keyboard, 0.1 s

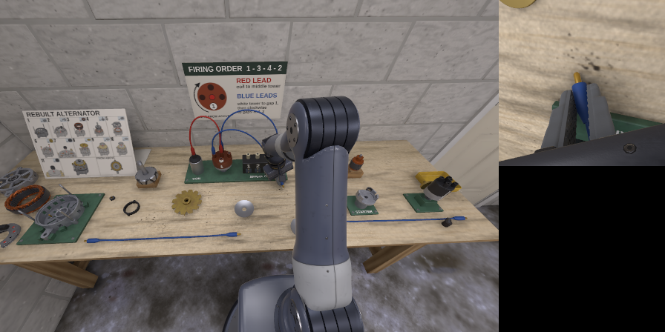R 139 633 519, 24 97 8, -88 25 -40, 14. Base. Head -2 46. Camera 663, 0 72 69, 100 0 0

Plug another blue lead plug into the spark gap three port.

> r7 s2 j1 x14
